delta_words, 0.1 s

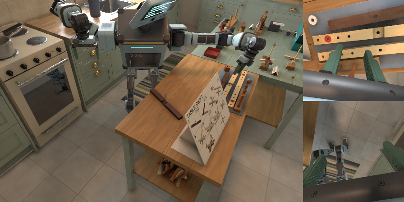R -356 595 1038, 0 100 0, -100 0 -6, 110. L 577 709 1092, -25 97 2, 78 19 60, 41. Base. Camera 1661, 2 67 75, 100 -3 0

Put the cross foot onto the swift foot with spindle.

R right 0 L left 2 down 15 away 17 cw 9 tipright 2 B500500500
